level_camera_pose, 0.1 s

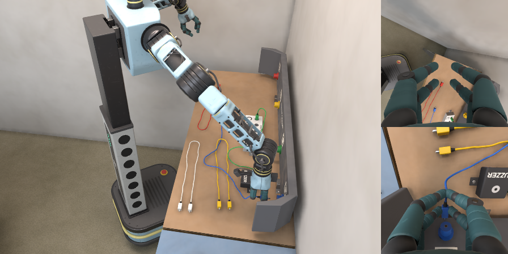R 222 980 740, 0 100 0, 15 0 99, 0, tips 19 -2 130, 19 7 131, -19 13 130, -19 -10 130. L 2 813 1702, 37 91 18, 89 -40 23, 22, tips 19 19 131, 19 -19 131, -19 -19 131, -19 19 131. Base. Camera 1062, -1 66 75, 100 2 0
R555745435500600500515500599000t500500500i500500500m500500500r500500500 L501703675537591518589460523022t500500500i500500500m500500500r500500500 B500500500

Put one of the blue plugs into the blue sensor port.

R557745435499600500514500599000t500534470i500452450m500452455r500546455 L500703675537591518589460523022t500500499
